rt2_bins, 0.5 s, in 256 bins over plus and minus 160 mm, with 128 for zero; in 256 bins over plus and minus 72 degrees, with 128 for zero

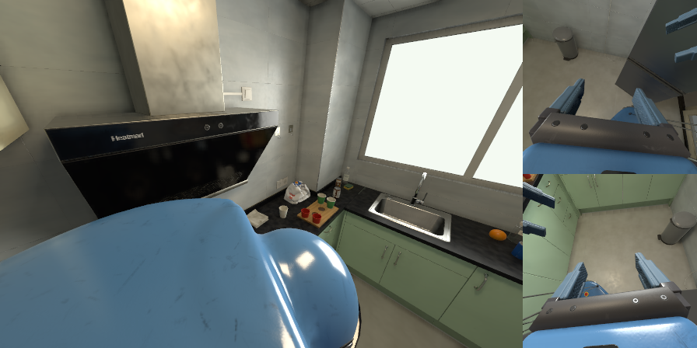R 349 -110 259, 51 57 -64, 75 -67 0, 87. L 350 109 258, 51 -57 -65, -75 -67 0, 87. Base. Head 86 24. Camera 38 91 957, 7 91 -41, 100 -7 0

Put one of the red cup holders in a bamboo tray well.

0 128 128 128 128 128 128 19 128 128 128 128 128 128 19 204 192 146 128 128
